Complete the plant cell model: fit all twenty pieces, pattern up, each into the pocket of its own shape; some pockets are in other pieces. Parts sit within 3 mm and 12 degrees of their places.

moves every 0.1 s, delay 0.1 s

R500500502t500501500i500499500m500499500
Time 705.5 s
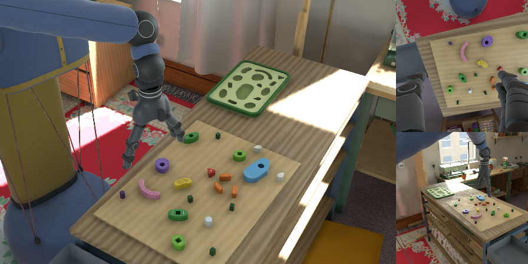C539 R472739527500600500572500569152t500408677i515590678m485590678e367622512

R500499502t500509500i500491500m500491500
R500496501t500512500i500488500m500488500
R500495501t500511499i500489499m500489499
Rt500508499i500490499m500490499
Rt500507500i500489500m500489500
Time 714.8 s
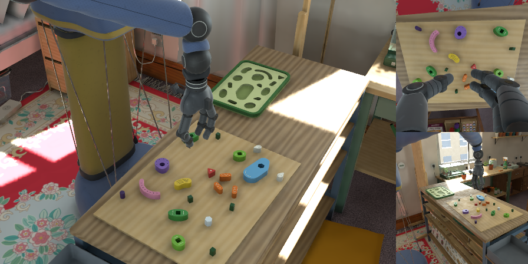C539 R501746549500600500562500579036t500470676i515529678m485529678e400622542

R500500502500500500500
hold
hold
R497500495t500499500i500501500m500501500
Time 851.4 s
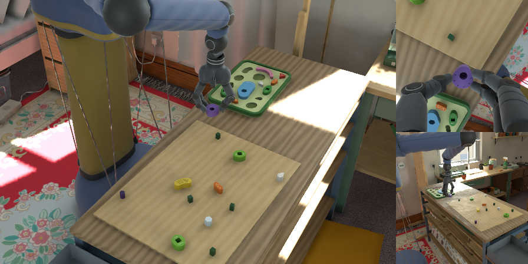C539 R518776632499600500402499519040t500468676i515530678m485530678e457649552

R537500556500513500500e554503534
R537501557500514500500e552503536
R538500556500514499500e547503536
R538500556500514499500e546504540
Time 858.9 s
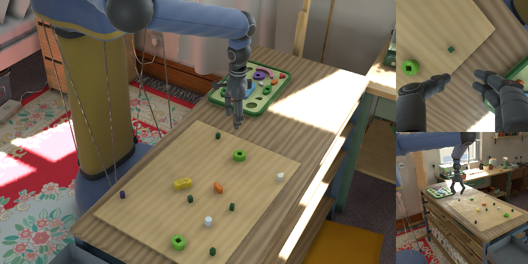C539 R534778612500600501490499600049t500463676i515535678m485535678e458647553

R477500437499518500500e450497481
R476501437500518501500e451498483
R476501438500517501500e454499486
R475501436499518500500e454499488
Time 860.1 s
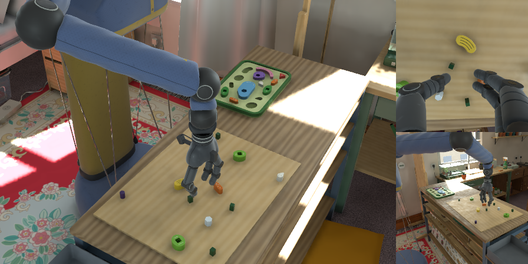C539 R505778528500600502564499577049t500463676i515535678m485535678e407650538

R478500444499516500500e489502499
R481500450499513500500e495501500
R482500454498510500500
R485500461498507501500
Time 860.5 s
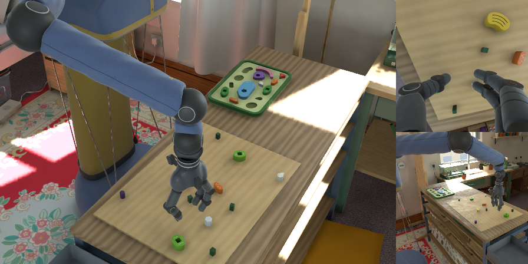C539 R497779504500600502579499561049t500463676i515535678m485535678e401651537

R487499466499504501500
R490501473499502500500
R491503477
R494504486499501500500
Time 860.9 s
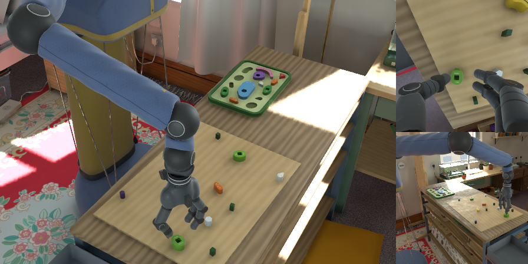C539 R492779490500600501583499556049t500463676i515535678m485535678e401653537

R496506493
R499505498
hold
hold
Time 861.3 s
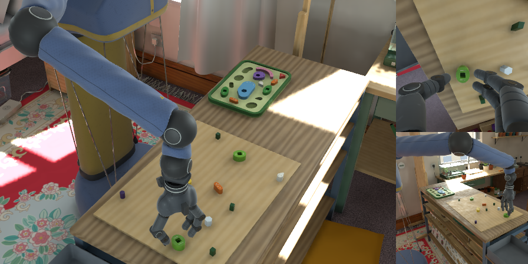C539 R490781486500600501583500555049t500463676i515535678m485535678e402655537

hold
hold
hold
R500499502
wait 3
R500504502499498500500
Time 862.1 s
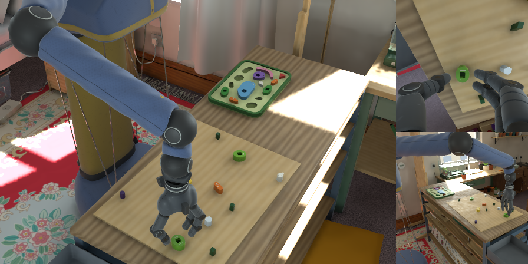C539 R490781487500600501583500555049t500463676i515535678m485535678e402655537

R500509502499497500500t500503500i500498500m500498500
R500512502i500497500m500497500
R500511501500499500500i500499500m500498500
R500508501t500505499i500496500m500496500
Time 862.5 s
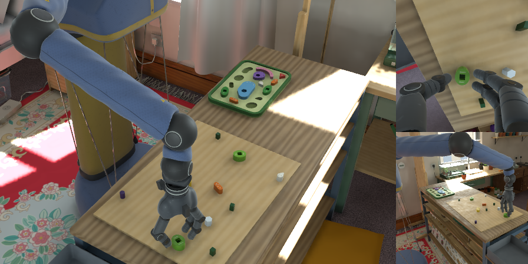C539 R490785487499600500582500558045t500466676i515533678m485533678e403656537

R500505501t500501500i500499500m500499500
Rt500504499i500497500m500497500
Rt500498500i500500501m500501500
hold
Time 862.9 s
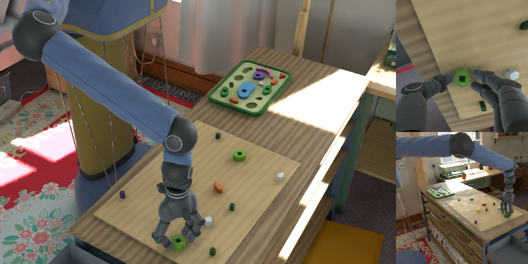C539 R491787487500600500581500558040t500469676i515531678m485531678e404657537

Rt500498501i500501500m500501500
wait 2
Rt500505500i500495500m500496500
hold
Rt500505500m500496500
Rt500505500i500495500m500496500
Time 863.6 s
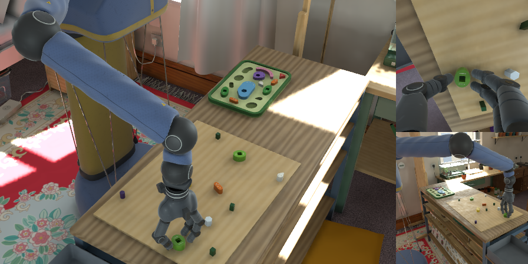C539 R491787487500600500581500558036t500470677i515529678m485529678e404657537

Rt500505500i500495500m500496500
Rt500505500i500495500m500496500
Rt500499500i500501500m500500501
Rt500504499i500497499m500499500
Rt500507497i500494498m500496498
Rt500510497i500492498m500493498
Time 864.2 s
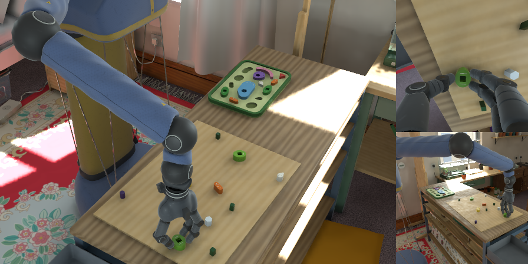C539 R491787487500600500581500558030t500473677i515526678m485526678e404657537

hold
hold
R499492502i500492498
R500484503
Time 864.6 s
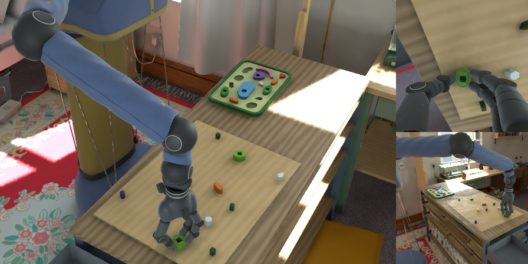C539 R490786487499600500581500558028t500475676i515525678m485525678e404657537

R503478509499499500500
R507478519500498500500
R511484531500496500500e500486501
R516490540500494500500
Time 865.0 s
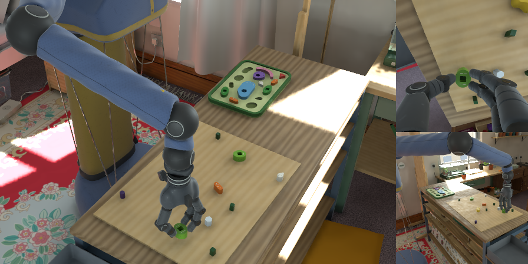C539 R492778492500600500580500560028t500475676i515525678m485525678e401654537

R520495549500490501500
R522498556501487501500
R523500560501485500500e512495501
R524500562501483500500e514494501
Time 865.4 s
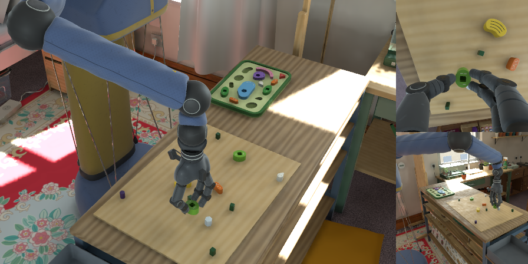C539 R500776513499600499570501572028t500475676i515525678m485525678e402650537

R525500564501483500500e519493502
R525501563501484500500e524494503
R525501564501483500500e525497503
R525500564501483500500e528496504
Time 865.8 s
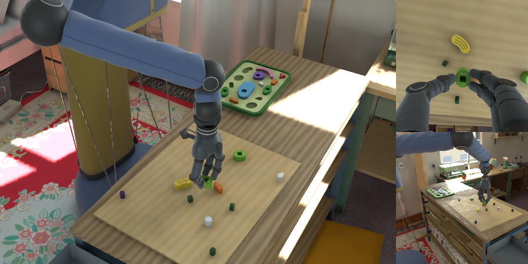C539 R511776540499600499550501587028t500475676i515525678m485525678e410648538

R524501563501483500500e530496505
R525500564501483500500e534495507
R525500564501483500500e538494509
R525500564501483500500
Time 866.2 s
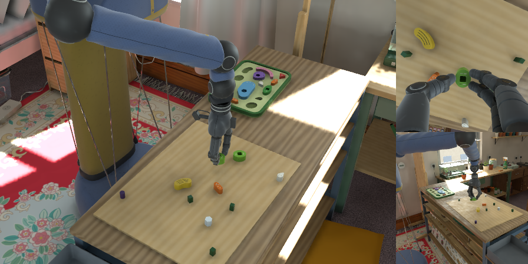C539 R521776567499600500526501597028t500475676i515525678m485525678e424647541

R524500563501483500500
R524500564501483500500e542496514
R525500564501483500500e545494517
R525500564500483500500e547494520
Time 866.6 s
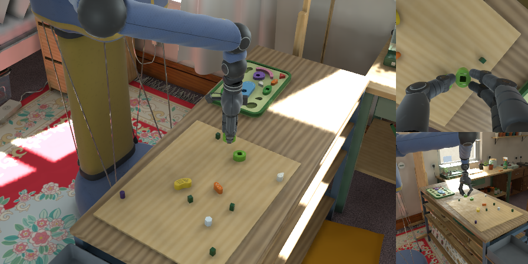C539 R531776594499600500501500600028t500475676i515525678m485525678e443647546

R525501563500484500500e547498522
R524500562501484500500e544497523
R523500559501484500500e542497524
R521500557501485500500e541497526
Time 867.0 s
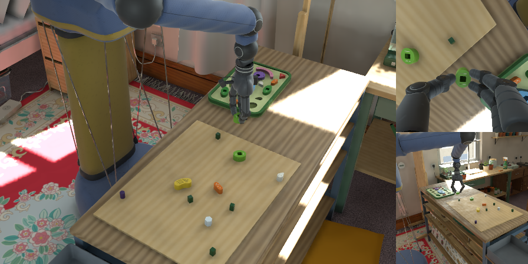C539 R541776621499600500476500597028t500475676i515525678m485525678e464646557

R519501551500488500500e536498524
R518501546500490499500e531498523
R516502539501493499500e525498520
R513503534501495500500
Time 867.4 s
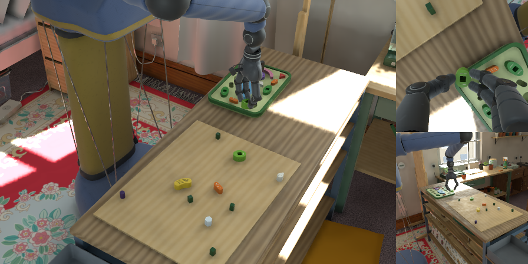C539 R549776642499600500460500592028t500475676i515525678m485525678e481646569

R510505528
R507508522
R504510512500500499500
R501510505
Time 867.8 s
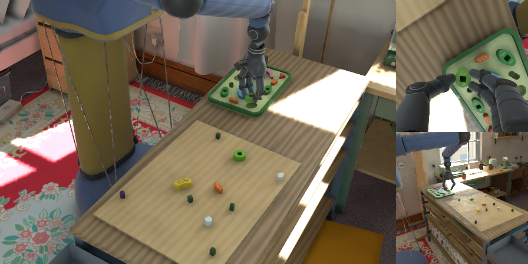C539 R553779652499600501457499590028t500475676i515525678m485525678e490649576

R500507502
R500503501
hold
hold
hold
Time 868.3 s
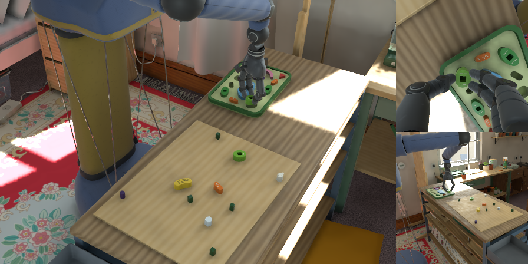C539 R553781652499600501457499590028t500475676i515525678m485525678e491651577

R500502501
R501504501
R501506502500501500500
R501506502
R501507501500501500500
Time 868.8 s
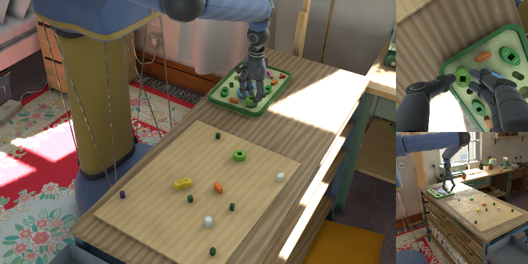C539 R553782653499600501457499591028t500475676i515525678m485525678e491652577

R501506501
R500506501
R500506501
R500506501
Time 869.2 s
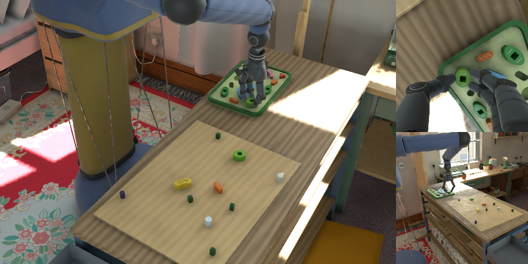C539 R553785653499600501458499591028t500475676i515525678m485525678e492654577

R500507501
R500505501
hold
R500503502500501500500
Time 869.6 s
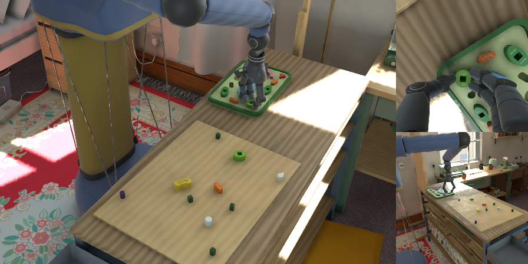C539 R553787652500600501458499591028t500475676i515525678m485525678e492655577

hold
R500501501500500500500
hold
hold
hold
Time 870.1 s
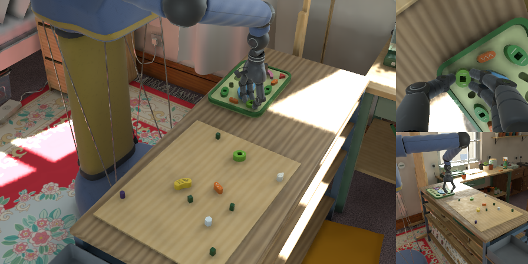C539 R554787652500600501459499591028t500475676i515525678m485525678e492655577

hold
R500500501
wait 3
R500501502t500505499i500495499m500496499
R499502502t500501500i500499500m500499500
R499503502t500499500i500501500m500501500
Rt500498500i500502500m500503500
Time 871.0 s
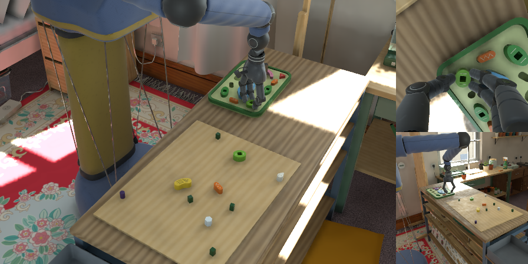C539 R554787653500600501459499591029t500474677i515525678m485525678e492655577

Rt500496500i500504500m500504500
hold
Ri500504500m500501500
Rt500497500m500501500
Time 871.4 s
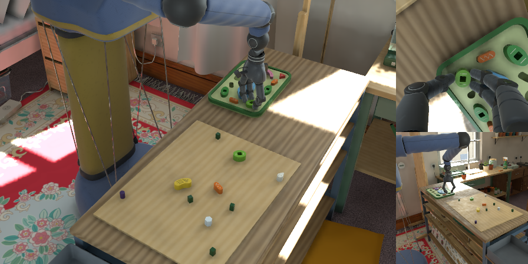C539 R553787653500600501459499591033t500473676i515527678m485529678e492656577

Rt500496500i500503500
R500502501
R500498501t500497501i500503501
R499491501i500502501
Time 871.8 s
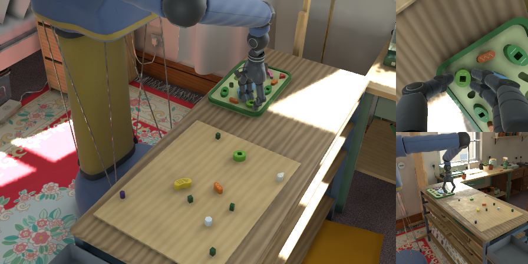C539 R554787653500600501459499591037t500470676i515530678m485529678e492656577

R498484498i500500501
R496480488500502500500t500501500i500498500
R492482476500506500500
R487489464500511500500e469487475
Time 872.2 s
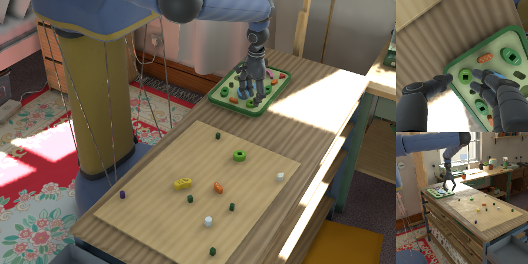C539 R552780649500600501461499592039t500469677i515530679m485529678e489652575

R484495455500517500500e464490473
R482498446500522501500
R480500440500524501500
R479500436499526501500
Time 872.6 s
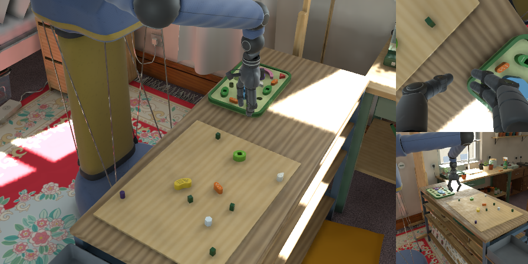C539 R546777628500600501487499599038t500469677i515529679m485529678e475649563

R477501435499527500500e449497472
R478500435499527500500e451497476
R478500434499528500500e449499477
R478500434500528501500e451500480
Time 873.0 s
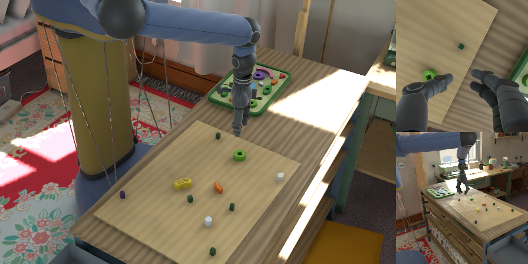C539 R537777599500600501527499596038t500469677i515529679m485529678e453650551

R478500435499527501500e456500484
R479500436499526500500e459501487
R480500440499525500500e464499490
R482500447499522500500
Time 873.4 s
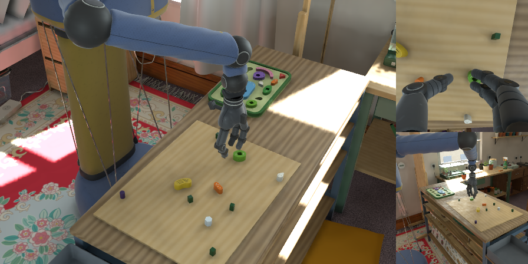C539 R528777571500600501562499578038t500469677i515529679m485529678e434652543

R484500454499519500500
R486500460499516500500
R488501465499512500500
R490502471499507500500e489498498
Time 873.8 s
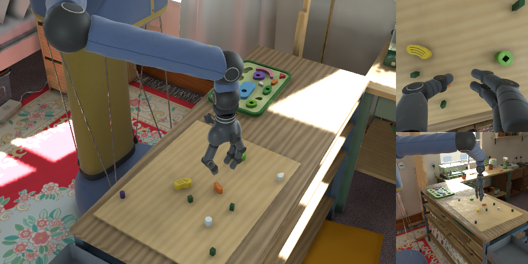C539 R522777551500600501581500559038t500469677i515529679m485529678e422654540

R492503478499504500500e493497499
R496505486
R497506494
R499504498
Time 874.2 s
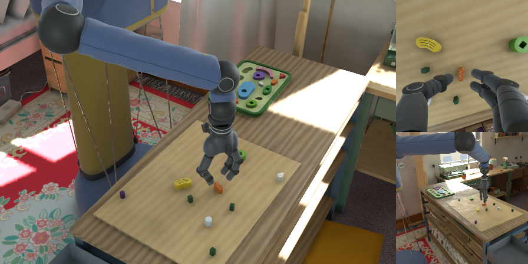C539 R520779542500600501584500554038t500469677i515529679m485529678e419654539

hold
hold
hold
R499503501t500505500i500494499m500495500
R500506500499501501500
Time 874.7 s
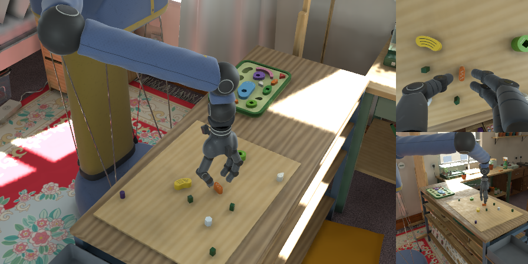C539 R520780541500600500584500555038t500469677i515529679m485529678e419655539

R500508500t500505500m500495500
R500508501m500499500
R499509502t500505498i500496499m500497499
R500509502t500502500i500499500m500499500
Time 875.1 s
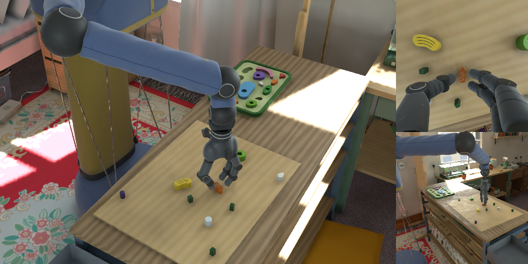C539 R519783541499600499584501554027t500475677i515524678m485525678e420656539

R500508501t500499500
R500505501t500498501
R500503501
hold
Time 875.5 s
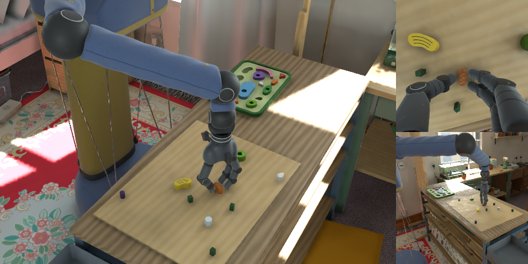C539 R519786541499600499584501554025t500475676i515523678m485524678e421658539

hold
R500500501
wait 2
Rt500505500i500496500m500495500
hold
Rt500505500m500495500
Rt500505500i500496500m500495500
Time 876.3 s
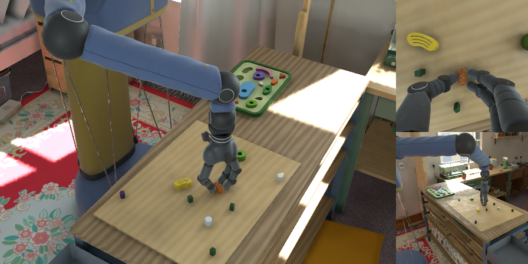C539 R520787541499600499584501554019t500478677i515520678m485521678e421658539

Rt500505500i500496500m500495500
Rt500505500i500496500m500495500
Rt500501499i500499500m500499499
Rt500505498i500498499m500497499
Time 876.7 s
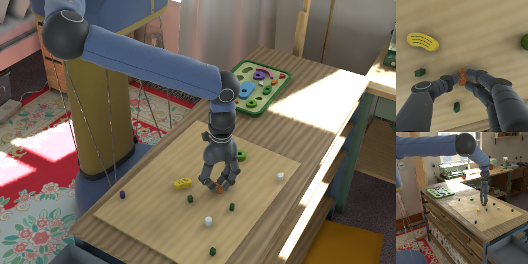C539 R520787541499600499584501554012t500482677i515517678m485517679e421658539

Rt500508496i500495498m500494497
Rt500509496i500494497
Ri500493498m500493498
Rt500508497m500493498
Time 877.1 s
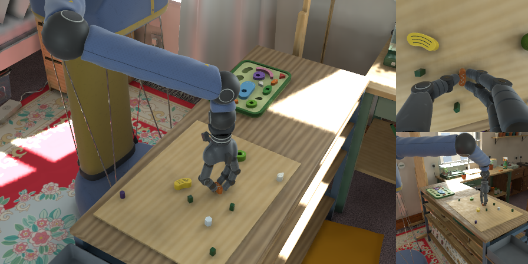C539 R519787541499600499584501554011t500484676i515517678m485517678e421658539

hold
hold
R500492501
R500483503
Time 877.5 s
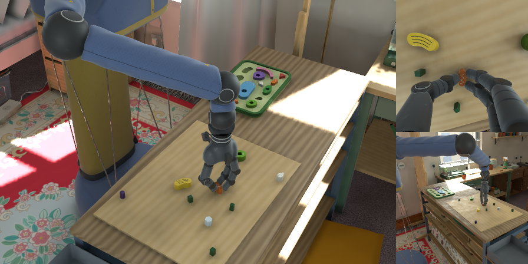C539 R519786541499600499584501554011t500483676i515517678m485517678e421658539

R501478512500498500500e497485500
R502479523500495500500e500482501
R504484535500489500500
R506490546500482501500
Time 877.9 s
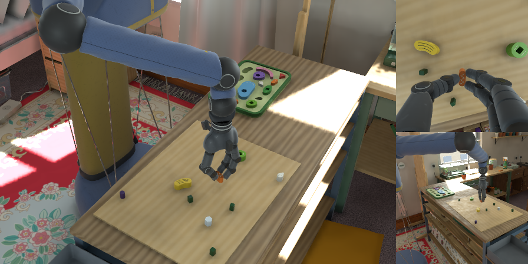C539 R520778547500600499581501558011t500483676i515517678m485517678e420653539

R508496555500474501500
R509499560500469501500e521490505
R508501564500466501500e524490506
R508500564500465501500e529492508
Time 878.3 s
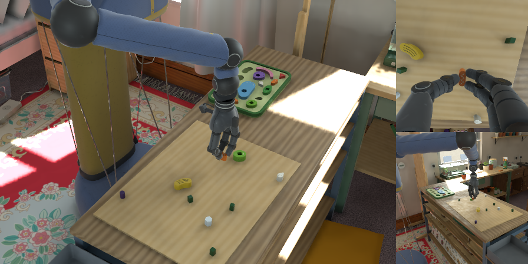C539 R523776570499600498552502585011t500483676i515517678m485517678e427650541

R508501565501465501500e530492509
R508501564501466501500e531491510
R507501564501465501500e535493513
R509500564501465500500e538492516
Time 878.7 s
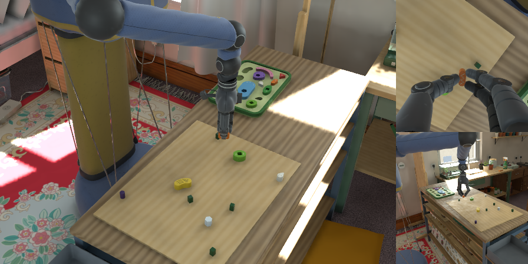C539 R526776597499600498503502600011t500483676i515517678m485517678e441648546

R509501564501465500500e538493517
R508500564501466501500e539493519
R507500565501465501500e542492523
R508501565501465501500e544493526
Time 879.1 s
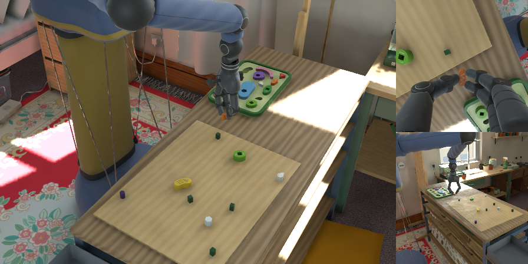C539 R529776624499600499453501588011t500483676i515517678m485517678e459646554

R508501564501465500500e543494528
R508501563501466500500e541494529
R508501562501466500500e542494534
R508501562501467501500e541494535
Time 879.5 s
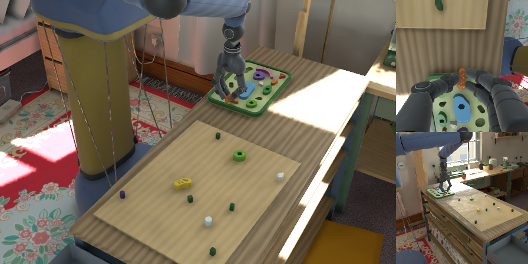C539 R532776651499600499415500553011t500483676i515517678m485517678e480645567

R507500557501470501500e536494534
R506501552501473500500e531494532
R505502545501480500500e526496529
R504503539501487500500e521499524
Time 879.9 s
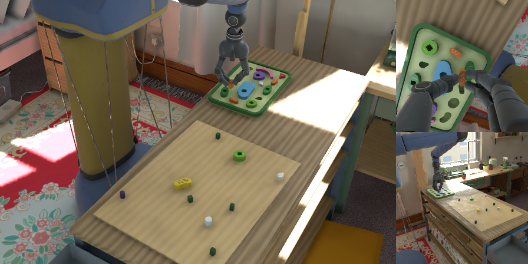C539 R534777674499600499401499512011t500483676i515517678m485517678e497644584

R504505532501493500500e516501519
R503508525500496500500
R502510515
R500510506
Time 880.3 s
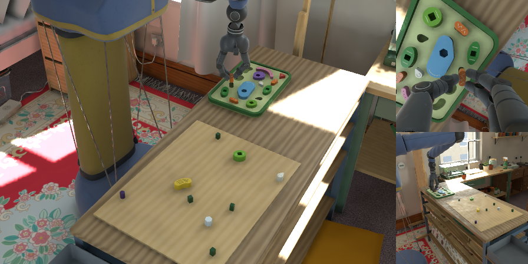C539 R535779687498600499400498502011t500483676i515517678m485517678e506646595

R500508502
R500504501501500499500
hold
R499501501500500500500
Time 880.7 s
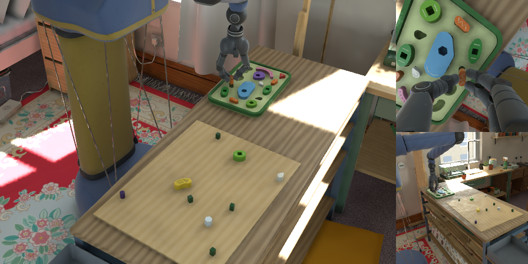C539 R536781687499600500400499502011t500483676i515517678m485517678e507649596

hold
hold
hold
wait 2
R500501501t500507498i500493497
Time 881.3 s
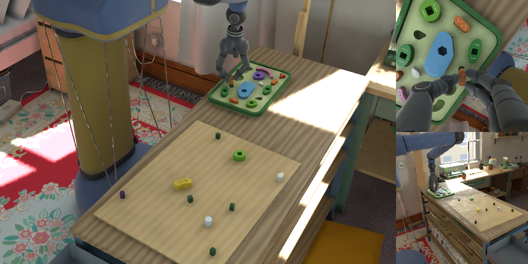C539 R535781687499600500400499502011t500483676i515517678m485517678e507649596

hold
hold
R500502501
R500505501499501500500
